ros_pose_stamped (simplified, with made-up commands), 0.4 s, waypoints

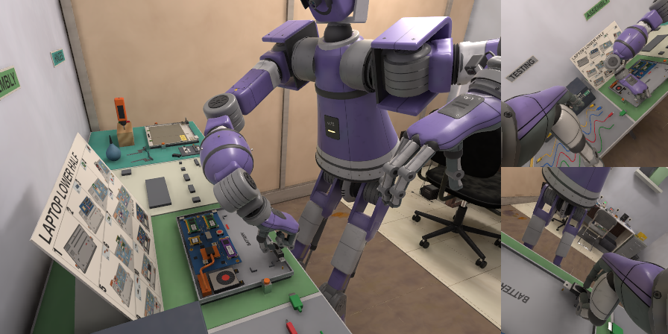R 358 124 40, 0 0 -100, -95 31 0, 4, tips 18 32 107, 18 58 108, 6 45 63, -10 43 56. L 324 382 316, 0 0 -100, -90 44 0, 96, tips 15 12 123, 21 -106 124, 4 -106 125, -13 -107 122. Base. Camera 750 538 528, -54 -72 -43, -80 60 -1
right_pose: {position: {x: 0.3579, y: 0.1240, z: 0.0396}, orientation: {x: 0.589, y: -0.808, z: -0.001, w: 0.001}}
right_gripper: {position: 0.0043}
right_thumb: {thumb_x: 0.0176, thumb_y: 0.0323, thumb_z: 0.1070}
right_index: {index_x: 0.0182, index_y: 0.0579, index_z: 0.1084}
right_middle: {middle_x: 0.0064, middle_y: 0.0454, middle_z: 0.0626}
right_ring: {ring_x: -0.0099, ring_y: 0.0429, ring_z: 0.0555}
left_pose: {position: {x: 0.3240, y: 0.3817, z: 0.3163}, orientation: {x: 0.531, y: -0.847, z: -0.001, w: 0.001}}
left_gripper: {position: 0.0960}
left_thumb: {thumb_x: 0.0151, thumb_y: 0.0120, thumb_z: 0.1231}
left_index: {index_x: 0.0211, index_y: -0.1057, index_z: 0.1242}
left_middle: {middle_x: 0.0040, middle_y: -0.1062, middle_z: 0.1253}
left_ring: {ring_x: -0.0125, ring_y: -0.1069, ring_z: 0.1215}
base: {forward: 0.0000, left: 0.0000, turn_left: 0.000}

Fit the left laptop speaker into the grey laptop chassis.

right_pose: {position: {x: 0.3577, y: 0.1293, z: 0.0284}, orientation: {x: 0.604, y: -0.797, z: 0.002, w: 0.000}}
right_gripper: {position: 0.0004}
right_thumb: {thumb_x: 0.0159, thumb_y: 0.0353, thumb_z: 0.1041}
right_index: {index_x: 0.0192, index_y: 0.0521, index_z: 0.1053}
right_middle: {middle_x: 0.0064, middle_y: 0.0446, middle_z: 0.0633}
right_ring: {ring_x: -0.0099, ring_y: 0.0421, ring_z: 0.0563}
left_pose: {position: {x: 0.3240, y: 0.3811, z: 0.3169}, orientation: {x: 0.534, y: -0.846, z: -0.002, w: 0.001}}
base: {forward: -0.0001, left: -0.0002, turn_left: 0.000}
